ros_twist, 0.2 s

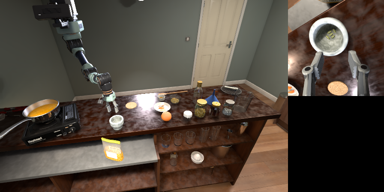R 549 313 1185, 8 8 -99, -43 -90 -11, 48. Base. Camera 1388 464 1786, -85 7 -52, 12 99 -5

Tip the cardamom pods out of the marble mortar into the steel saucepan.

twist: {linear: {x: 0.018, y: -0.073, z: -0.034}, angular: {x: 0.04, y: 0.12, z: -0.27}}
gripper: {position: 0.048}
cmd_vel: {linear: {x: 0.000, y: 0.000}, angular: {z: 0.00}}
